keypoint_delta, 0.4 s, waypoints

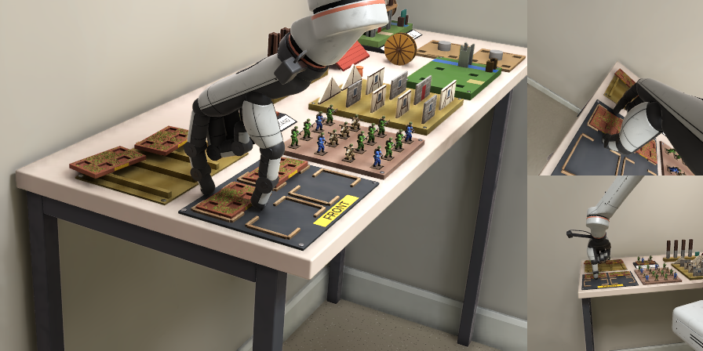R -18 477 1057, 1 100 0, -87 1 49, 37, tips 21 27 177, 21 107 178, 9 64 89, -14 59 80, -31 60 72. Camera 501, 2 40 92, 100 -5 0

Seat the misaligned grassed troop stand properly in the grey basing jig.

R520470540500500500500500500t500499500i500500501m500497509r500499505l500497504
